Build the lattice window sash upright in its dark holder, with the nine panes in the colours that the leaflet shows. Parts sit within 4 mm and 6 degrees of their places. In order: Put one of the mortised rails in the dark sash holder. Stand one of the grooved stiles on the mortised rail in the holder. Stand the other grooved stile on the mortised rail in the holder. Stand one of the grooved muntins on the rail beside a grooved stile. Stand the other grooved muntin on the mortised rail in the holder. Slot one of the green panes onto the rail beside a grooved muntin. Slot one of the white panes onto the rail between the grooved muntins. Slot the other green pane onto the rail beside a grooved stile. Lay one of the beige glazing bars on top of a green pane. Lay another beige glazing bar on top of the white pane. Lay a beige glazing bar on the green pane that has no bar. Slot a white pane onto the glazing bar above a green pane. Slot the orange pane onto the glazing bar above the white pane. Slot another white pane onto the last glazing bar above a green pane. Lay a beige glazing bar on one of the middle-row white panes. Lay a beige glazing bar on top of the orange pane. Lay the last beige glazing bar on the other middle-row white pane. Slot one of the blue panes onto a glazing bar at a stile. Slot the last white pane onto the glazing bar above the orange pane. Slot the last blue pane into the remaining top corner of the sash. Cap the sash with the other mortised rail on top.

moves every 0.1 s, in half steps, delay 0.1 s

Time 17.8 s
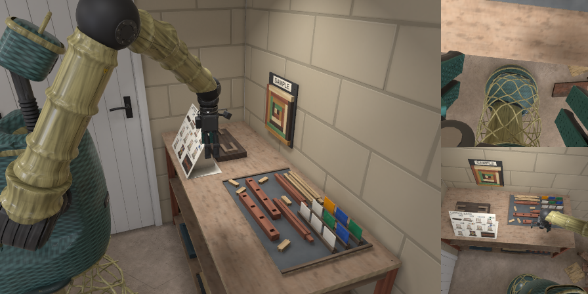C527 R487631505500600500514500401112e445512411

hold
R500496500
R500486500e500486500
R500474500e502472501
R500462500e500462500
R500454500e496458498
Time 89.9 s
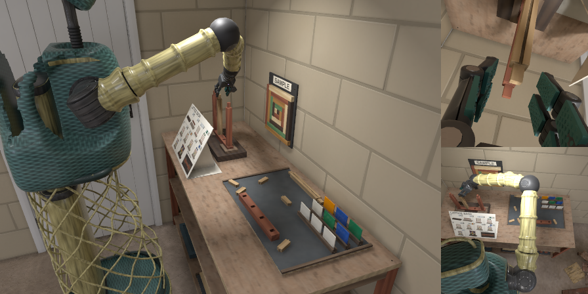C527 R501628687477576560406498467050e500532544

R566490432469500488500
R569504427467500487500e475456506
R572512427465500486500e479468511
R572522427464500487500
R571528428464500487500
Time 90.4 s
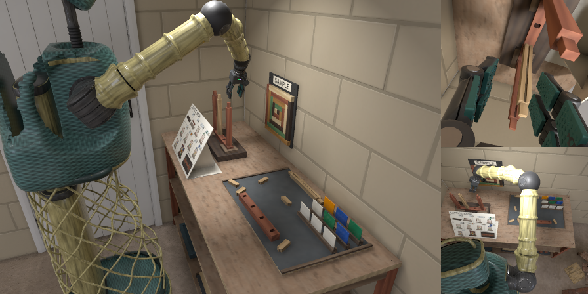C527 R520629667487593535406499467050e493520545

R567536430467500487500
R564544433467500487500e488504531
R564552433467500487500e495516536
R564560433469500488500e495520539
R563564435469500488500e497528543
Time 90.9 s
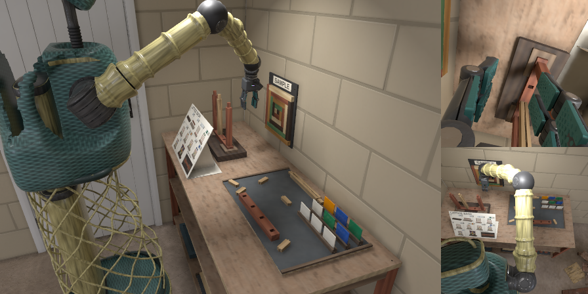C527 R538641648498600506406500467050e491522553

R560564435469500488500e501536544
R560564435469500488500
R563566435469500488500
R563566435469500488500
R560566435469500488500e505560542
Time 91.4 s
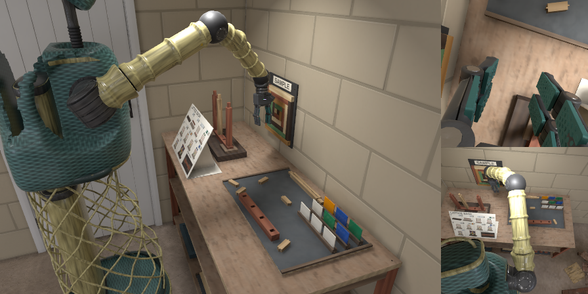C527 R556658630507597477406500467050e491533564

R560564435469500488500e508566539
R562564437469500488500e508574539
R562566437469500488500e506580538
R560568435469500488500e506586535
R560564435469498488500e508592529
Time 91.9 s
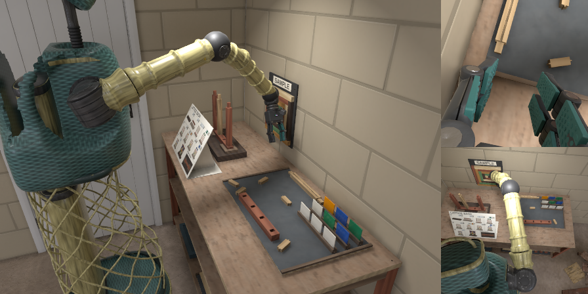C527 R573675612516586451405499468050e494554573

R559564437471498488500
R549566447476500489500
R540566458479500491500
R526556472485498493500
R513540487491498495500
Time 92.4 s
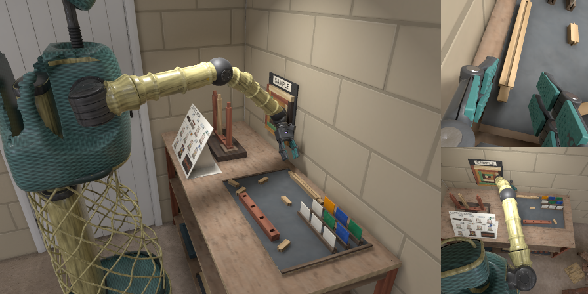C527 R586692599522572434405500468050e496579577

R502520494
hold
R500502500
hold
R501502498
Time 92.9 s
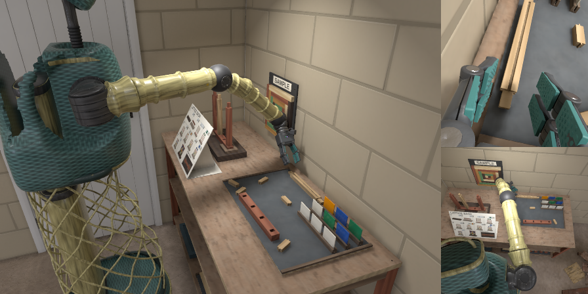C527 R586695599523571433405500468050e496583578

R502508491
R503518482
R509532472
R513540467
R508542476
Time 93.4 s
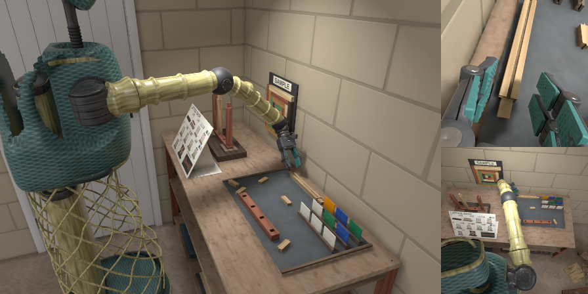C527 R588701593523571433405500468050e497587576

R501538488e507536491
R500528497
R498518499
R499508502
R499502502
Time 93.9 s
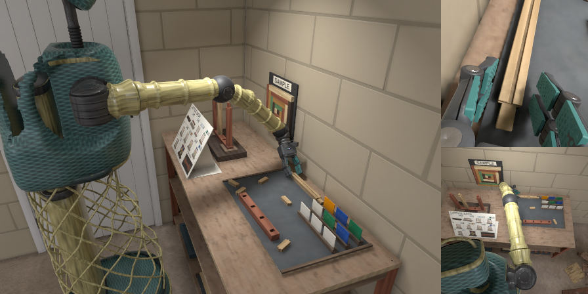C527 R588708592523571433405500468050e498594574

hold
R500498500500500500460
R500500500500500500460
R500500500500500500460
R500500500500500500461
hold
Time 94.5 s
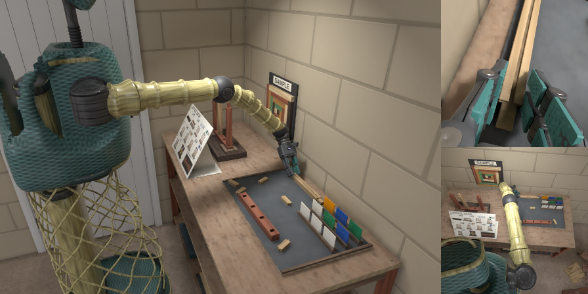C527 R588708592523571433405500468027e498594574

hold
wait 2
R498480499
R497458500
R490434503503500502500
R476422502508500503500
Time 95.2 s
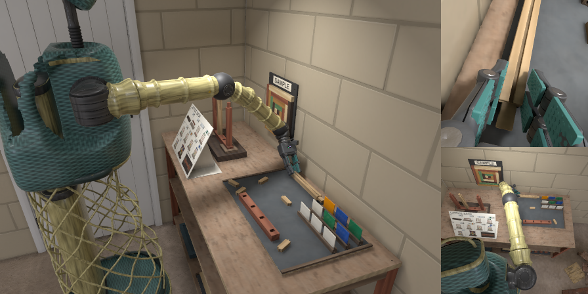C527 R588702592523571434405500467027e498584575

R458418502515500504500e500366480
R436424504521502509500
R424430504526502512500
R416432503529502512500
R411432507531502512500e489372433
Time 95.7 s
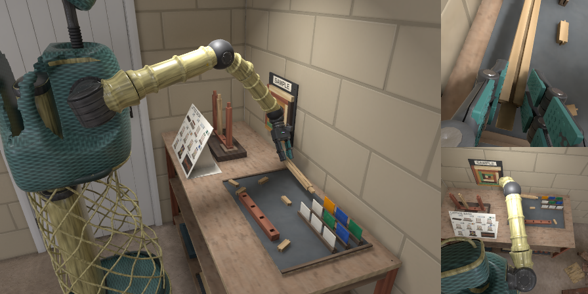C527 R573682592519584448406501467027e496545566

R411430507531500512500e489382420
R411432507530500513500e487394416
R411434507530502513500e487408412
R413434514530502513500e487418409
R415434518530500513500e488432407
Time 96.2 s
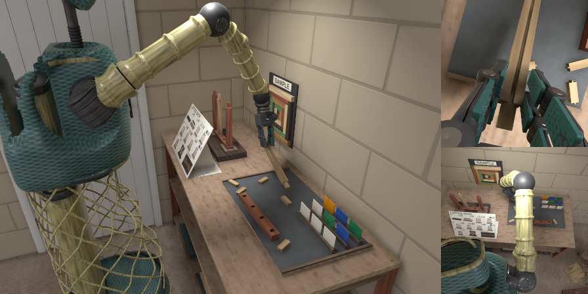C527 R548664594510596475406501467027e491516544

R419434526531500512500e488444407
R421436533531500512500
R422438541530500513500
R425438548530500513500
R429438556531500512500e502488426
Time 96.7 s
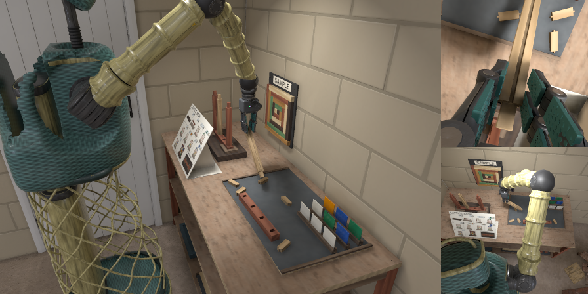C527 R526646602499600504406501467027e488503522

R431438563533500513500e508498428
R433440564533500513500e509504439
R433440567531500512500e509508446
R433442570531500512500
R439448572531500512500
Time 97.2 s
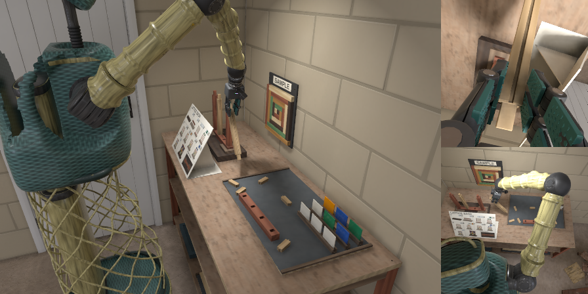C527 R505628622488593536405501467027e489503507

R451458573530500510500
R464468576525500510500e529538492
R476482580524500508500
R488494587522500507500
R501506590519500508500
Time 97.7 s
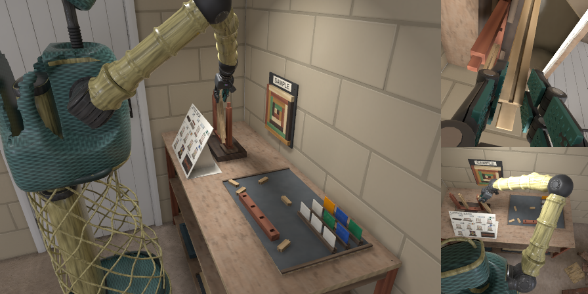C527 R496621640482582554405500467027e495512509

R510518594518500506500
R522530596516500505500e542580553
R529536593512502504500e541586557
R526542581510502503500e534580551
R521544562509502502500e522566543
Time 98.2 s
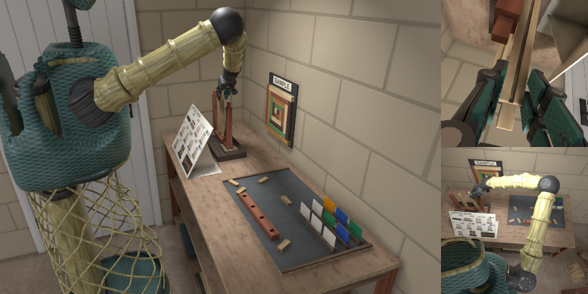C527 R500628665477574564406499467027e505532523

R513538538507500501500e515550529
R508528519e511532516
R502516507
hold
hold
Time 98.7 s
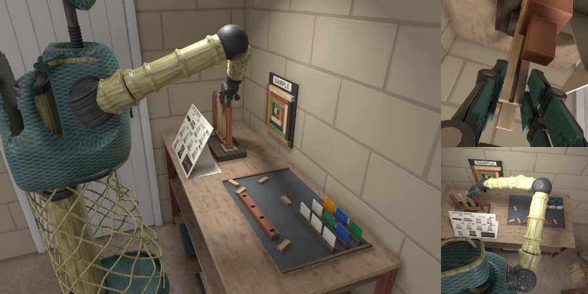C527 R502636673477571567406500467027e508540528

hold
R500504500
R500510500
R500518500
R497520500
